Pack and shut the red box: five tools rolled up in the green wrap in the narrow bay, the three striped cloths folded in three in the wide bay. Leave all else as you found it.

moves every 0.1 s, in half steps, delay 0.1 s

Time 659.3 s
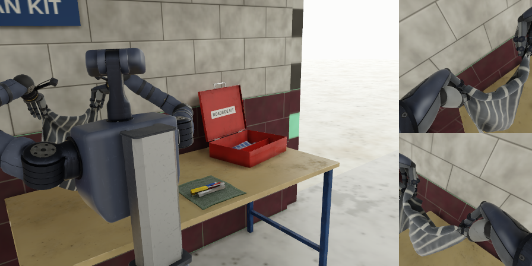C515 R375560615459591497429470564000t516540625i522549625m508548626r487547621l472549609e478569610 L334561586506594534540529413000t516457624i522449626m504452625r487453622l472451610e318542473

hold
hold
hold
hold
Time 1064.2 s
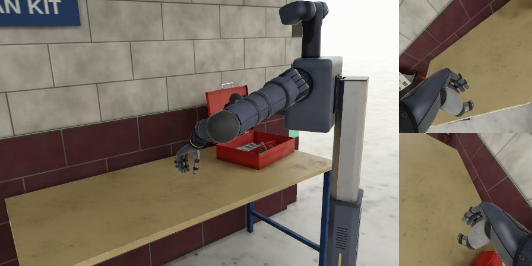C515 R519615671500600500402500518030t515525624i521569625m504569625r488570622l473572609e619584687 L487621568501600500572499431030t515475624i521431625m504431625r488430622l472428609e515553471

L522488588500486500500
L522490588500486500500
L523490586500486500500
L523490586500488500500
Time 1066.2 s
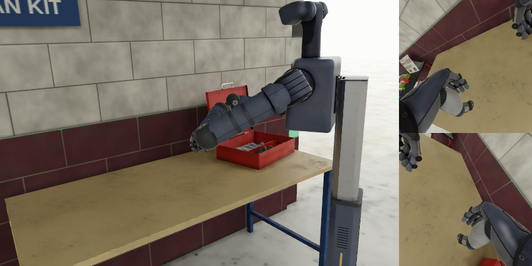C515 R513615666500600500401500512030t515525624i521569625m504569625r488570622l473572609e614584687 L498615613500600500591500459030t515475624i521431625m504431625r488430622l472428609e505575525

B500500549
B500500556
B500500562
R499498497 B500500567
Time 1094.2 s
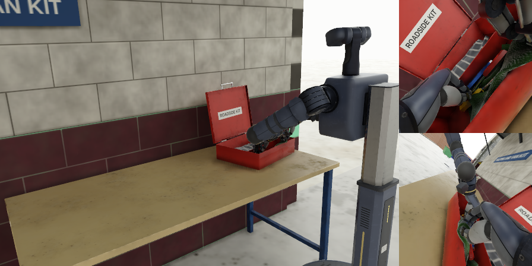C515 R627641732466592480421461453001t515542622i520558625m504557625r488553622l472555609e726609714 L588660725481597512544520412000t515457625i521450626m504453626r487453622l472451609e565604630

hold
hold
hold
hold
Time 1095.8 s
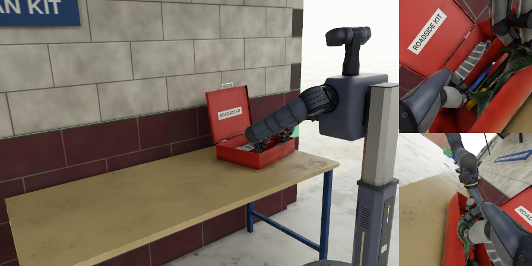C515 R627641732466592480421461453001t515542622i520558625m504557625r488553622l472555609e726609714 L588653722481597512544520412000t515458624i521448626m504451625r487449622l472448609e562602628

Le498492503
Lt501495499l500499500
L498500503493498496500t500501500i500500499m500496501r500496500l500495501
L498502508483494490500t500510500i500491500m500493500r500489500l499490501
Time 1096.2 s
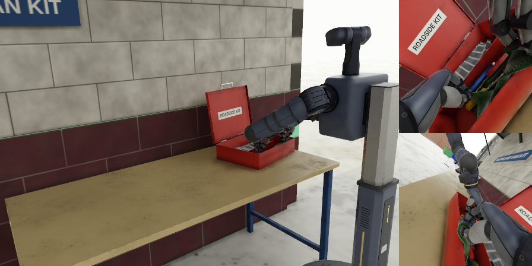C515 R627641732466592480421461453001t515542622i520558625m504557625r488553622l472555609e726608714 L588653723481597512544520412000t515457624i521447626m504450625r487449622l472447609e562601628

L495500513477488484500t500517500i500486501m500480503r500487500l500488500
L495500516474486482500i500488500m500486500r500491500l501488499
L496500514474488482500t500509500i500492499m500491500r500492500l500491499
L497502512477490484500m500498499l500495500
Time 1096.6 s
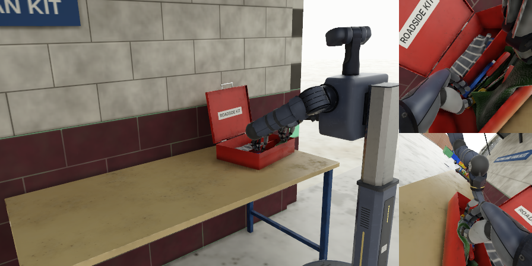C515 R627641732466592480421461453001t516542622i520558625m504557625r488553622l472555609e726608714 L588654724491599495551501414022t515471625i521435626m504434626r487436622l472434609e565599634

L497502510483492490500
L499500506488494493500
L499500502493496496500
hold
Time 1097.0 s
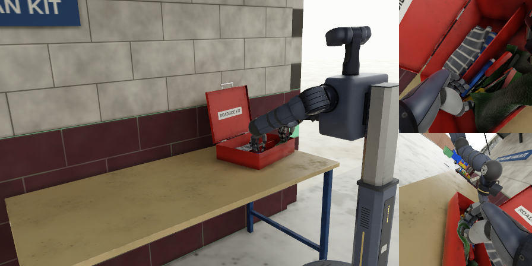C515 R627641732466592480421461453001t515542622i520558625m504557625r488553622l472555609e726608714 L587654726500598481556484419028t515474624i521432625m504432625r487431622l472429609e569597640

hold
L501506498
L504516498
L504520498
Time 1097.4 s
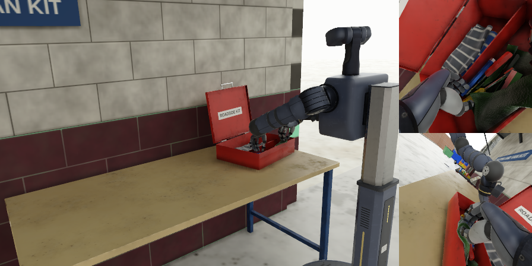C515 R627641732466592480421461453001t515542622i520558625m504557625r488553622l472555609e726608714 L588654726501598480556483419028t515474624i521432625m504432625r487431622l472429609e570597640

L503518499
L501516498
L498516499t500499500i500501500m500499500r500501500l500501500
L498514499
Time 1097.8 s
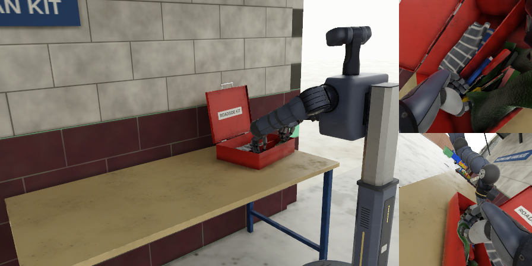C515 R627641732466592480421461453001t515542622i520558625m504557625r488553622l472555609e726608714 L589658726501598481556483419027t515474625i521432625m504434625r487431622l472429609e571598640

L499512497t500497500i500503500m500500501r500503500l500503500
L500510496t500495499i500501500r500506500l500506500
L500508496t501491498i500503499m500501500r500506500l500506500
Lt500501500i500501500m500499500r500499500l500499500
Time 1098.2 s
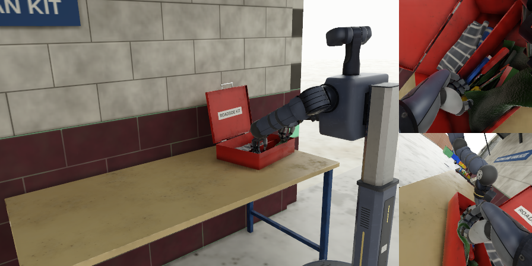C515 R627641732466592480421461453001t516542622i520558625m504557625r488553622l472555609e726608714 L589659725501598481556484419022t515471624i521434625m504435625r487435622l472433609e571599640

Lt500503501l500497500
Lm500498500
hold
Lt500497500i500503500m500502500r500503500l500503500
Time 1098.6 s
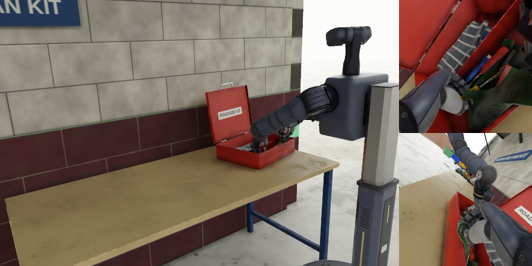C515 R627641732466592480421461453001t515542622i520558625m504557625r488553622l472555609e726608714 L589660725501598481556484419021t515471624i521435625m504436625r487434622l472432609e571599640

L499504497t500495499i500502500m500501500
L500504496t501490497i500504499m500502499r500505500l500505500
Lt501486496i500506498m500503499r500504500
Lt501486496i500507498m500504499r500504500l500504500
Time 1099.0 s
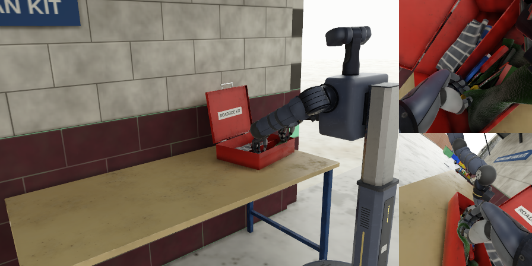C515 R627641732466592480421461453001t516542622i520558625m504557625r488553622l472555609e726608714 L589660724501598480556483419011t516464623i521438625m504438624r487438622l472437609e571600639

hold
L502498501i500504499m500502500r500502500l500502500
Lt500494498m500502500r500502500l500502500
Li499505499r500502500
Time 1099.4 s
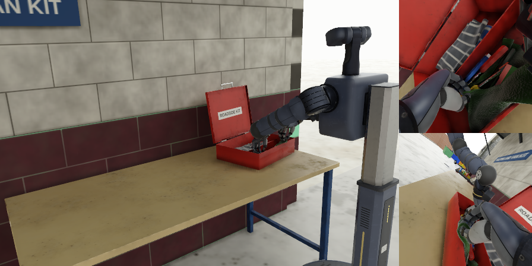C515 R627641732466592480421461453001t516542622i520558625m504557625r488553622l472555609e726608714 L589660724501598480556483419000t516457621i521441624m504441624r487442622l472440609e571600639

Lt501493498m500502500r500502500l500502500
Li500506498
Lt501492497i500507498m500502499r500502500l500502500
Lm500503499
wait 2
Lr500501500l500501500
Lt501491497
hold
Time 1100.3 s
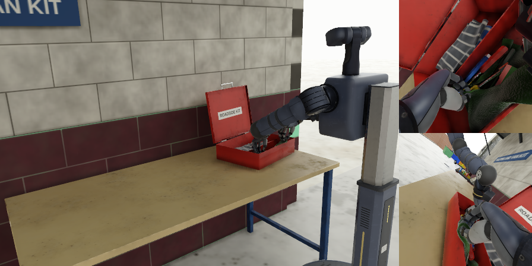C515 R627641732466592480421461453001t516542622i520558625m504557625r488553622l472555609e726608714 L589660724501598480556483419000t516456622i521442625m504444624r487446622l472444609e571600639

Li500508498
Lm500503499
L499498497r500501500l500501500
L500494493503500499500t500490496i499508497m500503499
L500486488504500500500r500501500e482494487
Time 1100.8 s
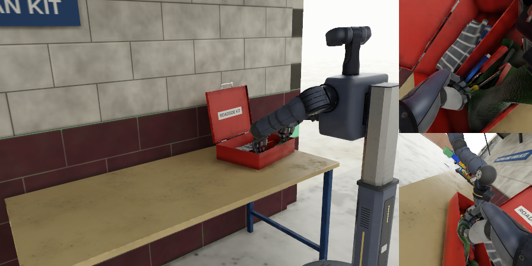C515 R627641732466592480421461453001t516542622i520558625m504557625r488553622l472555609e726608714 L589660724501598480556483419000t516456622i522442625m504444624r487446622l472444609e571600639

L499480483507500500500
L500474481507500500500
L501474479507498500500
L501474479507498500500
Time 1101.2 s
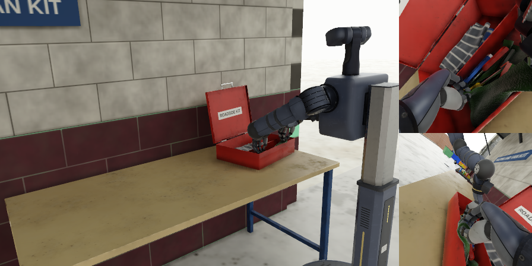C515 R627641732466592480421461453001t516542622i520558625m504557625r488553622l472555609e726608714 L589656721501599485556487418000t516456622i521442625m504444624r487447622l472445609e566599635

L502476478509498501500
L504478474508498502500
L506480474508498502500
L508478475510498503500
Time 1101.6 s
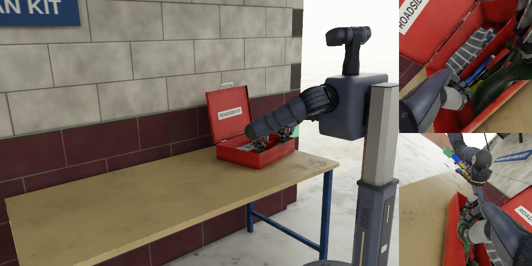C515 R627641732466592480421461453001t516542622i520558625m504557625r488553622l472555609e726608714 L590651717501600491558492419000t516456622i521442625m504444624r487447622l472445609e562599630

L508478475510496503500
L510480476510496503500
L508482475510496503500
L510484476510498503500e489498484
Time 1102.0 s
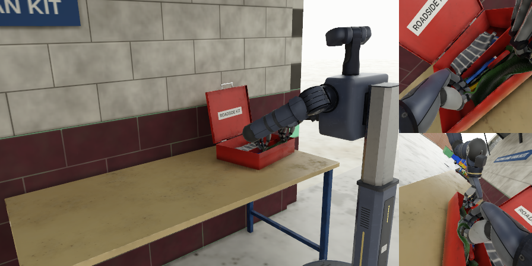C515 R627641732466592480421461453001t516542622i520558625m504557625r488553622l472555609e726608714 L591646711498600499560500420000t516456622i521442625m504444624r487447622l472445609e559600626

L510488476508498502500
L511490478509496505500
L510494480508496507500
L511498481508498507500
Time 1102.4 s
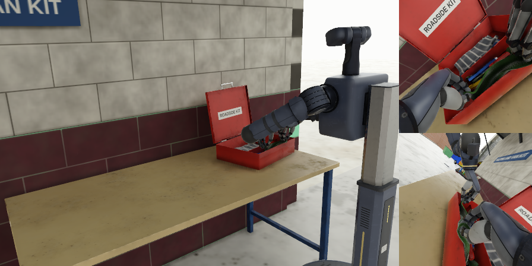C515 R627641732466592480421461453001t516542622i520558625m504557625r488553622l472555609e726608714 L593643706495600506562508422000t516456622i521442625m504444624r487447622l472445609e558601622

L513500482508498507500
L513500482508498507500
L513500482508498507500
L513500482508498507500i499509497
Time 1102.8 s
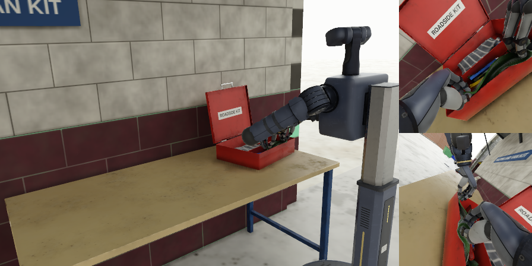C515 R627641732466592480421461453001t516542622i520558625m504557625r488553622l472555609e726608714 L595643703490599512562516423000t516456622i521442625m504444624r487447622l472445609e558603620

L512498484508496507500
L510498487507498504500
L506500490505498503500
L504500493502498504500
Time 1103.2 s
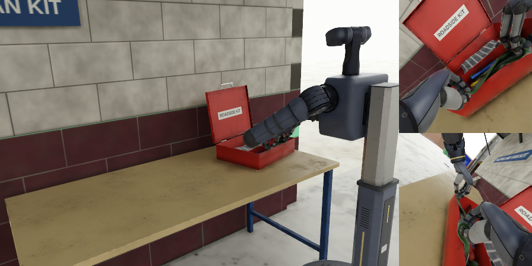C515 R627641732466592480421461453001t516542622i520558625m504557625r488553622l472555609e726608714 L598643700485597517563523426000t516456622i521442625m504444624r487447622l472445609e559605619

L503500495
hold
hold
L500500500
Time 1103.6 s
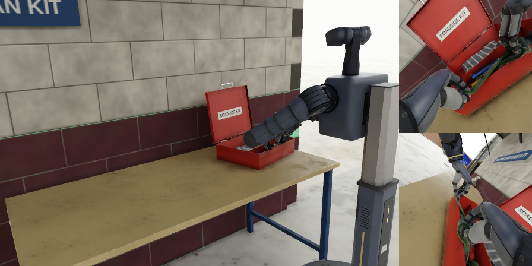C515 R627641732466592480421461453001t516542622i520558625m504557625r488553622l472555609e726608714 L598643699484597518563525426000t516456622i520442625m504444624r487447622l472445609e560605619

hold
hold
R501500498504500505500 L500500500502500501500
R504500498510500511500 L501500498
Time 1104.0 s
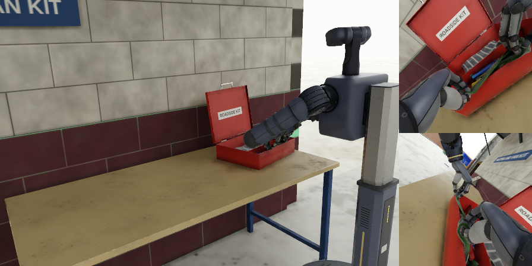C515 R627641732466592480421461453001t516542622i520558625m504557625r488553622l472555609e726608714 L598643699484597518563524426000t516456622i520442625m504444624r487447622l472445609e560605619

R505502496516500516500 L502502497502500501500
R505502496520500521500 L502502497502500501500
R505504496520500521500 L501502498502500501500
R505504496520500521500 L501500498503500502500e496496502
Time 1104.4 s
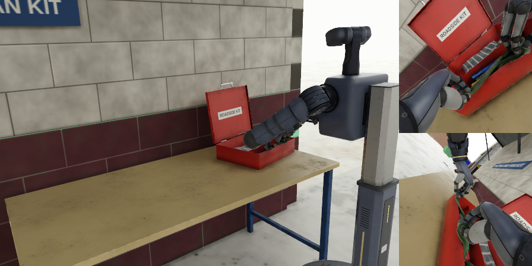C515 R627642732456589490426458448001t516542622i520559625m504557625r488553622l472555609e731611711 L598643698483597520563526427000t516456622i520442625m504444624r487447622l472445609e560606618

R504504498520500521500 L501500498
R504504498520500521500 L501500498502500501500
R505504496522500522500 L502502497501500503500
R505506496521500524500 L502502497502500504500
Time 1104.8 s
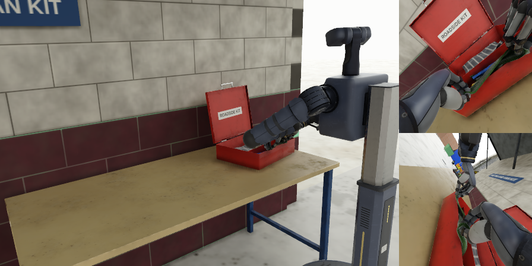C515 R628642732442582503432455442001t516542622i520559625m504557625r488553622l472555609e736614705 L598643698482596521563528427000t516456622i520442625m504444624r487447622l472445609e559605619

R505506496519500523500
R504506498520500521500i500490497 L501500498502500501500
R502504497520500521500 L501500498502500501500
R502506497520500521500t501511496e507518469 L501502498502500501500
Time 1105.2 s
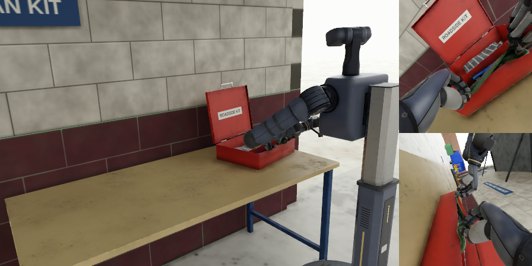C515 R628643732430569515440454434001t516542622i521559625m504557625r488553622l472555609e739619698 L599643698480595523562530428000t516456622i520442625m504444624r487447622l472445609e560606619

R502506497520500521500 L502502497503500502500
R504506498522500522500
R504506498522500522500m500495498l500499500 L501502498502500501500
R504506498520500521500 L501502498502500501500
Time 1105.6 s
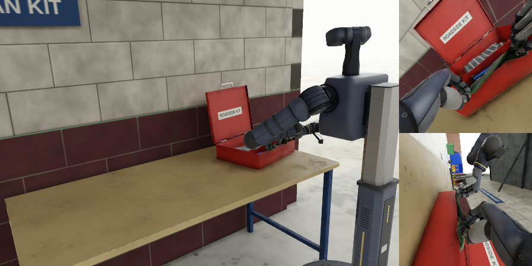C515 R628643732419554525448455427001t516542623i521559626m504557625r488553622l472555609e740624691 L599644697479595524562532428000t516456622i520442625m504444624r487447622l472445609e560606618

R502506497518500517500r500499500 L501502498501500503500
R501506498516500516500 L501500498501500503500
R500504500513500513500t501512495 L501500498502500501500
R500502500508500510500
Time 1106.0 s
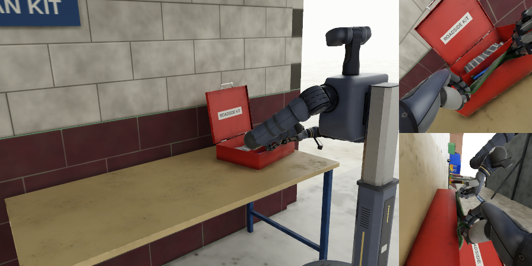C515 R629644731413538532454459421001t516542623i521559626m503557625r488552622l472554609e737628684 L599644697478594525561534428000t516456622i520442625m504444624r487447622l472445609e560607618

L500500500
hold
hold
hold
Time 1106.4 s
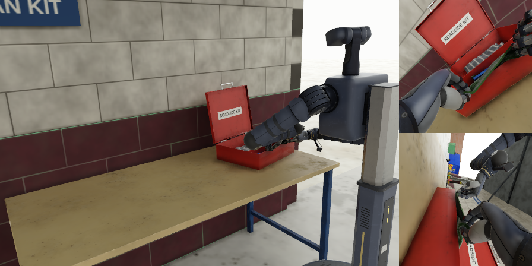C515 R628644732411533533455460420001t516542622i521559626m503557625r488552622l472554609e736629682 L599644697478594526561534429000t516456622i520442625m504444624r487447622l472445609e560607618

hold
R501500498502500501500 L500500500502500501500
R504502498504500505500 L501502498505500503500
R505504496508500507500 L501506498506500506500
